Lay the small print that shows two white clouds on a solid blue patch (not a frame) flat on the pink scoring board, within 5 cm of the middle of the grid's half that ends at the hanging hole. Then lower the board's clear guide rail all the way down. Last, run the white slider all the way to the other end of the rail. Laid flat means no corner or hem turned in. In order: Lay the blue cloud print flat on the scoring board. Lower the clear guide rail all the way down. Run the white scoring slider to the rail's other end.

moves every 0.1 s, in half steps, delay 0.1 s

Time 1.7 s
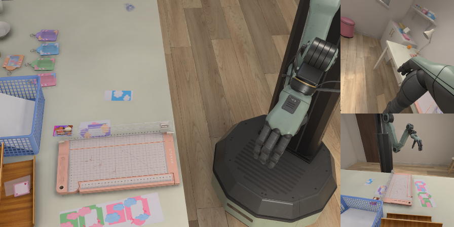C549 R579734425500600500437500422115t519487648i527625649m505626650r484626645e609746499

hold
Rm500498500
Ri497500500m500477498r500488501
Ri495500500m501448482r500451492
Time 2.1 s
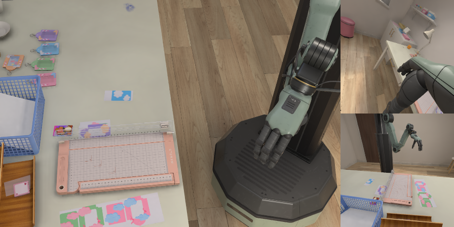C549 R579734425500600500437500422115t519487648i527625649m505624650r484626645e609746499

Ri493500499m502435455r502429465
Rm502451449r503438437
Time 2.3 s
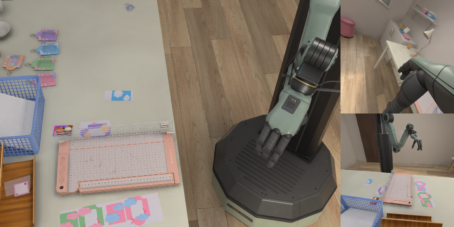C549 R579734425500600500437500422100t519487648i524625649m506588641r483594644e609746499

Rm502478462r503470443
Rm501495484
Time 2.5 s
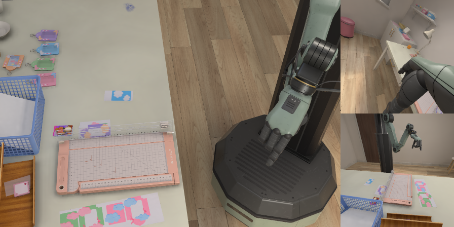C549 R579734425500600500437500422082t519487647i520621650m507555603r486550599e609746499

Rm501498492r500500491
Ri499500500m500500495r500500498
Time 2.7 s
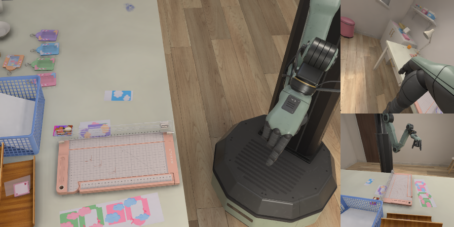C549 R579734425500600500437500422081t520487647i520621650m508553595r486549581e609746499

R488502510500502500500t500503501i500497500
R472506524500506500500t500507501i500494500m500500498
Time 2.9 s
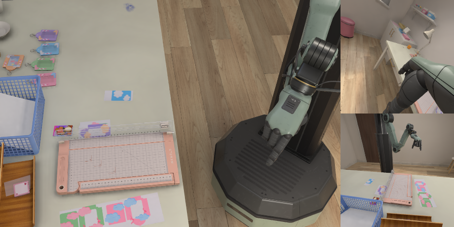C549 R578734425500600500437500422080t520487647i520620650m508553591r486548580e609746499

R454510542500510498500t500510501i500491500
R435514559500512498500t500511501i500490500
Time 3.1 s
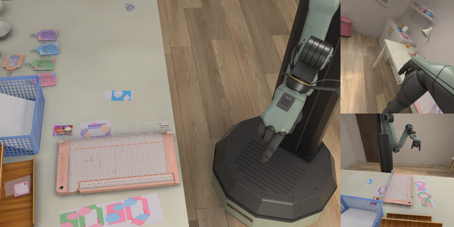C549 R576735427500600500436500424076t520490648i520617650m508553590r486548580e608747501

R424516568502514498500t500511500i500490500
R421518570502516500500t500511500i500489500
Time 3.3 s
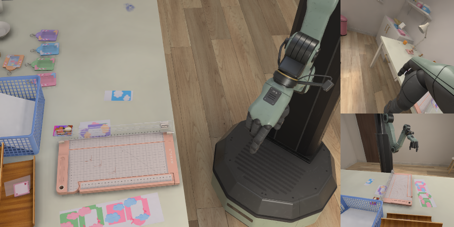C549 R566737435501600500431501427063t520498649i520609650m508552590r486548580e607748505

R421518570502516500500t500510500i500489500
R421518570502516500500t500510500i500489500
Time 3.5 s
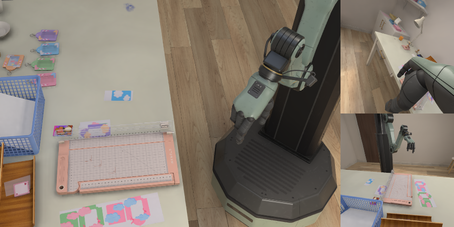C549 R558739443502600500427502432053t520505649i520602650m508552590r486548580e606749510

R419516569502516500500t500510500i500489500
R421516570502516500500t500509500i500495500
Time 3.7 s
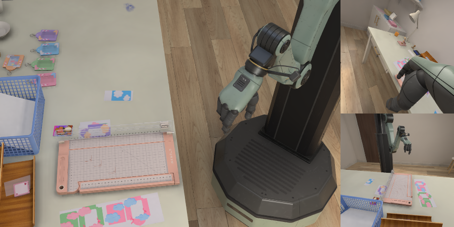C549 R549741451503600501423503436044t520511649i520595650m508552590r486548580e605749513

R421518570502518500500t500509500i500495500
R419518569502518500500t500498500i500499500
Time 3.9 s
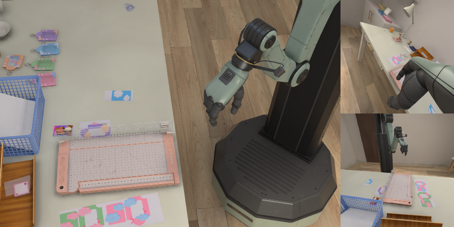C549 R540743459503600501419503441036t520517649i520592650m508552590r486548580e604749515

R419518569502516500500t500507499i501488498m500500498r500500498
R421518570502516500500t500500499i500498500m500501500r500500499
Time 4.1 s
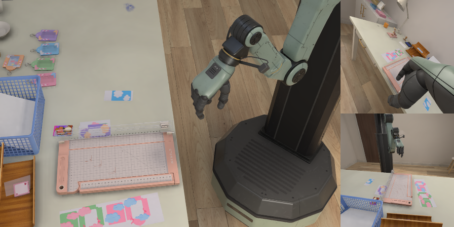C549 R531745467504600501415504447034t520518649i520590650m508552590r486548580e602749517

R419516569502516500500t500505500m500500501
R419516569502516500500t500503500i499500500m500500501r500500501
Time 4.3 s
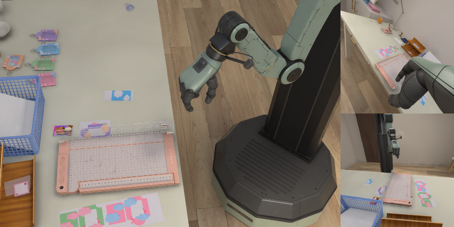C549 R522747474505600501412505452029t520521648i520585650m508553589r486548579e600749519

R419518569502516500500t501515498i502486497m500500498r500500498
R421518570502516500500t500501500i499500500m499500500r500500501
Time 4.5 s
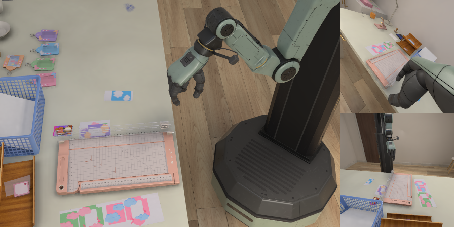C549 R513749482505600501410505457027t520523649i520586650m508552590r486548579e596748520

R419516569502516500500t500501500i500501500m500500501
R419516569502516500500t499495501i498509501
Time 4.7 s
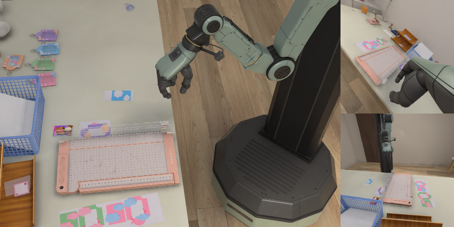C549 R504751490506600501407506463020t520528648i521581649m508552589r486548579e592747521

R419516569502516500500
R419518569504518501500
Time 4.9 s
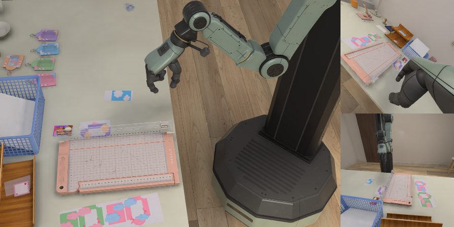C549 R498752496507600501406507467024t520526648i520585649m508552590r486548580e587746522

R419518569504518501500
R420516567502516500500
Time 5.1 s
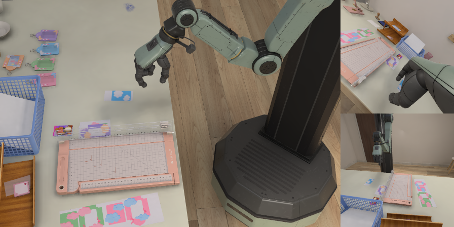C549 R487755506508600501403508475026t520525649i519587649m508552590r486548580e582744524

R424514566502514500500
R429514563502514500500
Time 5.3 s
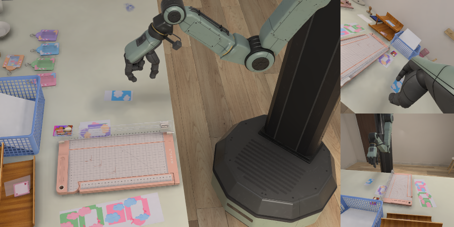C549 R478757514509600501402509481026t520525649i519588649m508552590r486548580e576742526

R441512548502512500500
R459508531502508502500
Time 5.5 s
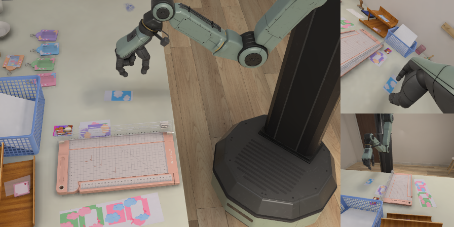C549 R470758521510600500401510486026t519525649i519588649m508552590r486548580e571740528

R478502515502504502500
R493500503
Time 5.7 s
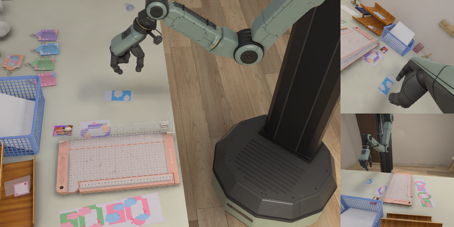C549 R467759524509600500401509489026t519525649i519588649m508552590r486548580e568738529

hold
hold
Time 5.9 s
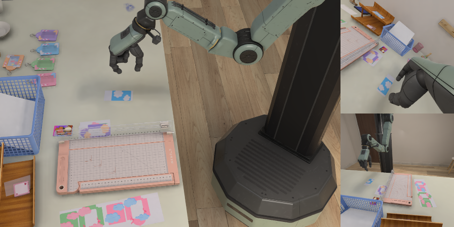C549 R466759524509600501401509489026t519525649i519588649m508552590r486548580e567738529

hold
R500504500
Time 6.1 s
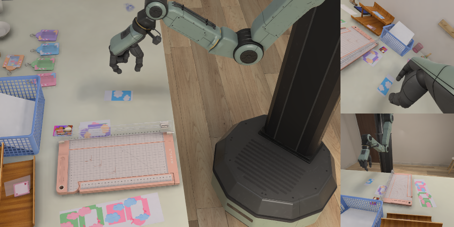C549 R466759524509600501401509489026t519525649i519588649m508552590r486548580e567738529

R500518500e502518500
R500534500e500536500
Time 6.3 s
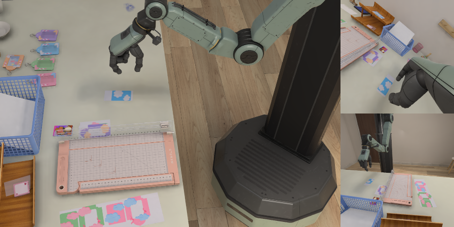C549 R466760524509600501401509489026t519525649i519588649m508552590r486548580e568738529

R500546498e502544500
R500548500e504544499
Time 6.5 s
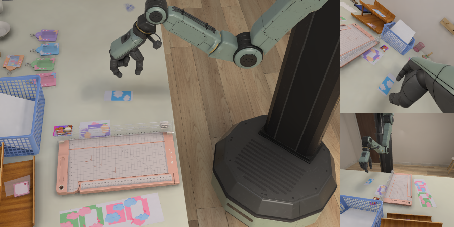C549 R466765524509600501401509489026t519525649i519588649m508552590r486548580e568742529

R500548500e504542501
R500540500e502540500
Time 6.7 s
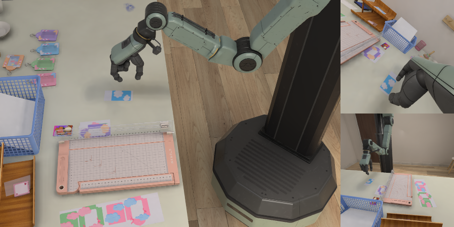C549 R466771524509600501401509489026t519525649i519588649m508552590r486548580e568747529

R500536500e500540500
R500534500e498540500
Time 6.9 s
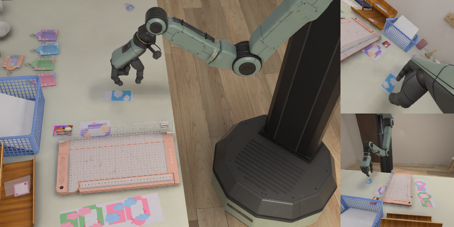C549 R466775524509600501401509489026t519525649i519588649m508552590r486548580e568751529

R500524500e496536499
hold
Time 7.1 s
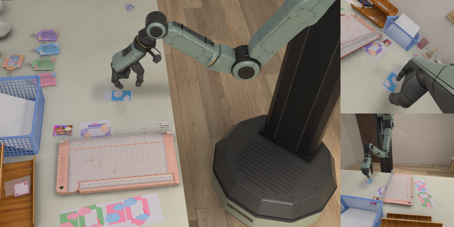C549 R466779524509600501401509489026t519525649i519588649m508552590r486548580e568756529

hold
R500500500
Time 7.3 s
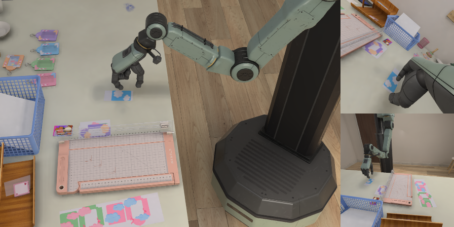C549 R466779524509600501401509489026t519525649i519588649m508552590r486548580e567758529

hold
hold
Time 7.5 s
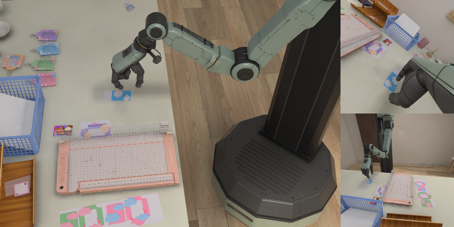C549 R466779524509600501401509489026t519525649i519588649m508552590r486548580e567758529

R498512500
R498524498
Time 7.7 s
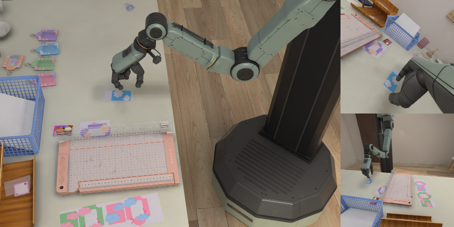C549 R466779524509600501401509489026t519525649i519588649m508552590r486548580e567758529

R498530498
R496530499
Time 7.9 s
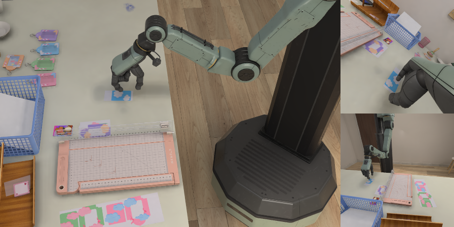C549 R466783523509600501401509489026t519525649i519588649m508552590r486548580e568758529

R496524499
R498516500
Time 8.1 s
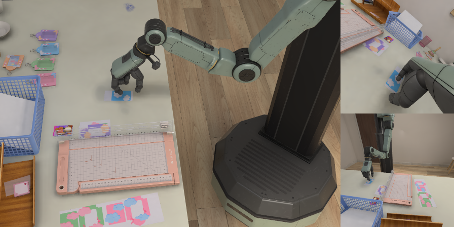C549 R465786523509600501401509489026t519525649i519588649m508552590r486548580e569759529

R500508500
R500506500i500501501
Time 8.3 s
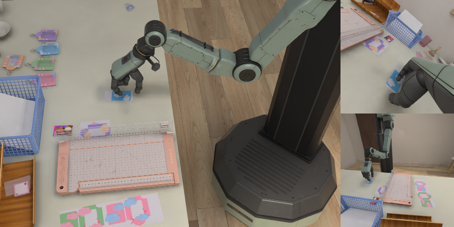C549 R465787523509600501401509489026t519525649i519587649m508552590r486548580e569759529

hold
hold
R518506501
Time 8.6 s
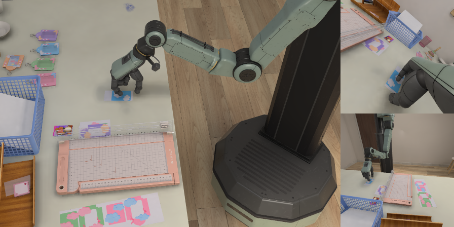C549 R465787523508600501401508489025t519525649i520586650m508552590r486548580e569759529

R538506503
R560508506
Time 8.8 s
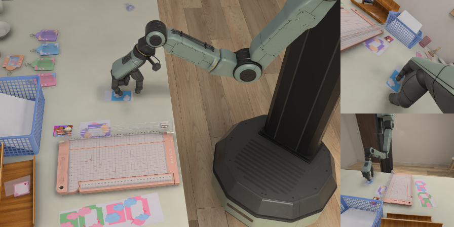C549 R465786523508600501401508489026t519525649i520587650m508552590r486548580e571759529

R576508509
R586508508
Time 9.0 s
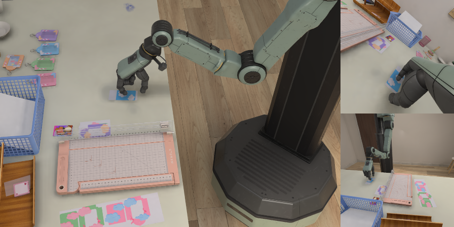C549 R472786524507600501401507489027t519525649i519590650m508552590r486548580e576762529

R588508508
R589508511i500498500
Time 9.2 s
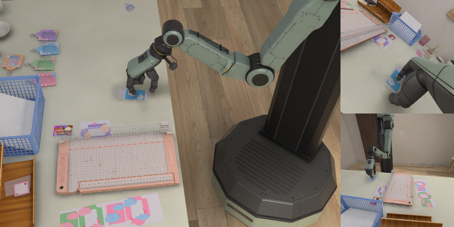C549 R481786525507600501401507489027t519525649i519590650m508552590r486548580e583765529

R585508510500500498500i500497500
R570512506499500506500
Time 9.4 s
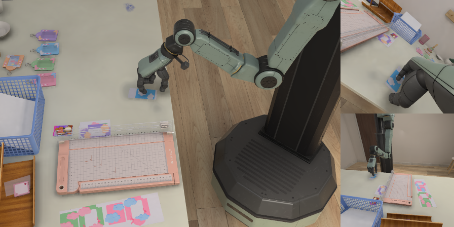C549 R488786526507600501401507489027t519525649i519590650m508552590r486548580e592767529

R550514505498500516500i501496500
R536516505497500522500
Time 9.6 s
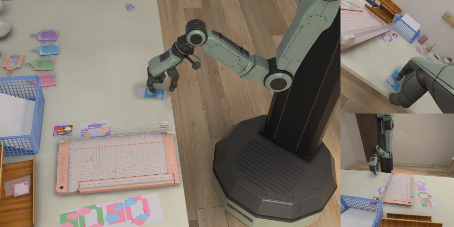C549 R498787527503600500401503489027t519525649i519590650m508552590r486548580e601769529

R526518502496500528500i501496499
R522518501497500532500
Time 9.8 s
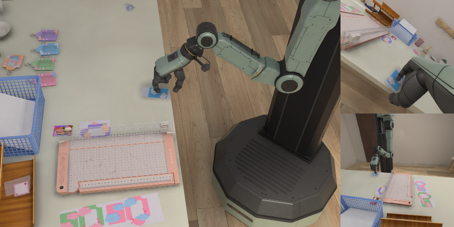C549 R501788527493600499401493489027t519525649i519589650m508552590r486548580e611770528

R522518501497500532500i500496499
R522518501497500532500
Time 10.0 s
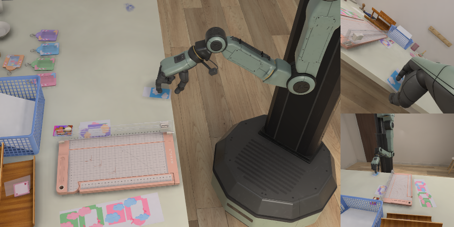C549 R503789528480598498403480489027t519525649i520588650m508552590r486548580e622771527

R520518503495500534500i500496500
R518518501495500534500
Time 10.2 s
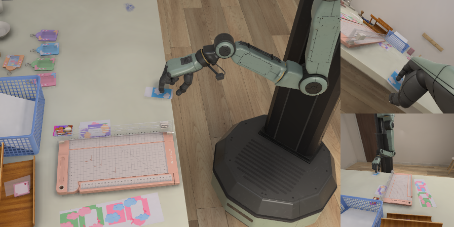C549 R504790528468595497406468489027t519525649i519588650m508552590r486548580e632770525

R518516501497500534500
R514514502498500530500
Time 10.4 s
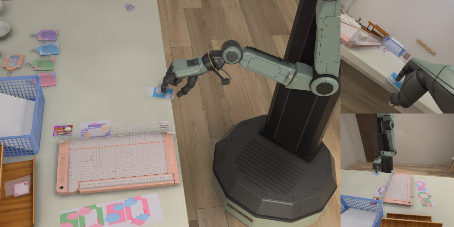C549 R506791528455589495411455490026t519525649i519588650m508552590r486548580e641768523

R512512502496500526500
R510512501497500522500
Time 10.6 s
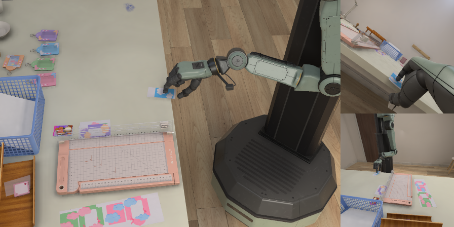C549 R507792528445583494417445490026t519525649i519587650m508552590r486548580e646766521

R508512503497502520500
R508510503498500516500
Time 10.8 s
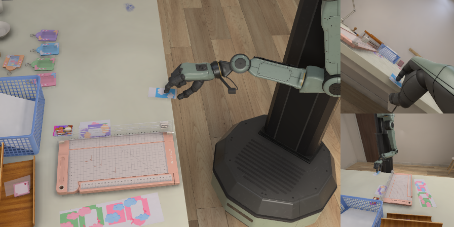C549 R507793528438578493422438491026t519525649i519587650m508552590r486548580e649765520

R506510503498500512500
R504508501499502508500
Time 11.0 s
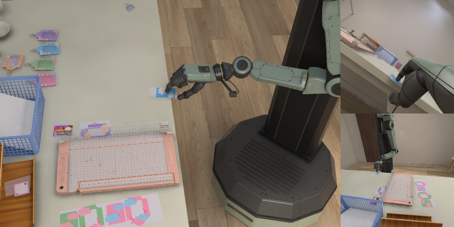C549 R508793528433574492427432492026t519525649i519588650m508552590r486548580e651765519

R502504500499502504500
R500498500
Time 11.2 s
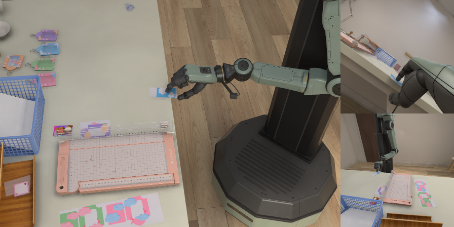C549 R508794528430571492429430492027t519525649i519588650m508552590r486548580e652764519

R500494500500498500500
hold
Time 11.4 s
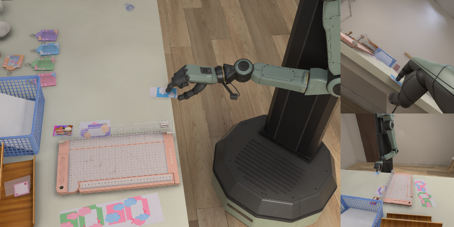C549 R508794528430571493430429493026t519525649i520587650m508552590r486548580e652764519

R500496500i500499499
Ri500502500
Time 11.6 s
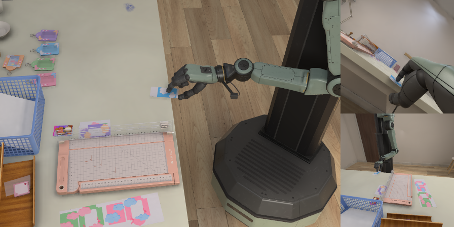C549 R508793528430571492430429492025t519525649i520585650m508552590r486548580e652764518

hold
Ri500503501
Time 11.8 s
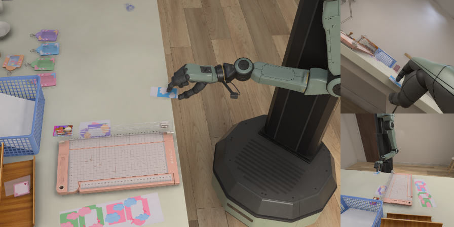C549 R508793528430571492430429492025t519525649i520586650m508552590r486548580e652764518

hold
R496498499t500504500i500497500
R492492497t500507500i500493500
